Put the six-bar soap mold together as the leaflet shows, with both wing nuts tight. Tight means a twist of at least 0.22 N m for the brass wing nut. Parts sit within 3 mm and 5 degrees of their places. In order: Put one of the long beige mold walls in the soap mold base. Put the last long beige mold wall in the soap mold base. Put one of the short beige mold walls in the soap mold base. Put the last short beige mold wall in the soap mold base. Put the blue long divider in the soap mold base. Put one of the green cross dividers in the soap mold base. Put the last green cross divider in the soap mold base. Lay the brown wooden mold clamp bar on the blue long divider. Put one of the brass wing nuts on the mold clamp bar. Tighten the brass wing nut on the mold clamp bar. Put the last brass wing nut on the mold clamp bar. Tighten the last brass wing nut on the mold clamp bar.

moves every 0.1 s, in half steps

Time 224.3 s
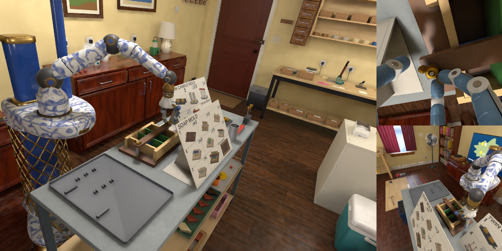C528 R485647539501600504403502476028t500449647i507503646m493501646e409554545

Ri508505500m492505500
Ri508504499m492505499
Ri507504500m494505500
Ri504503501m496504501
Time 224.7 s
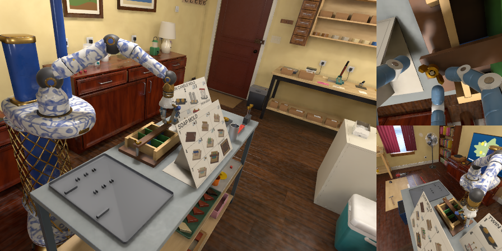C528 R485647539501600504403502475043t500449647i517509645m483508645e409554545

Rm499502502
Ri499500501m500501501
hold
hold
R504500500498490501500
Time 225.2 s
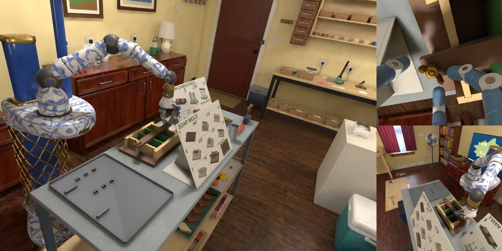C528 R485647539501600504403502474046t500449647i518510646m481510647e409554545

R510498503498478501500
R510498504498474501500
R508498503496474501500
R510498503496476500500
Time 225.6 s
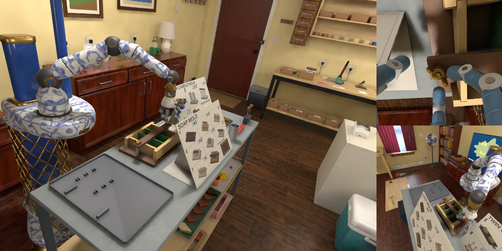C528 R487646539500600502410500456046t500449647i518510646m482510647e411556544

R510498503497478499500
R505498502498486501500
hold
hold
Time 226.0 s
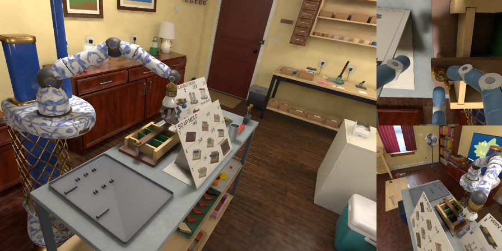C528 R488646540499600500414500449046t500449647i518510646m482510647e412558544

hold
R500500500t500521500i499500500m502499500
Rt500518502
Rt500518501
Rt500517499
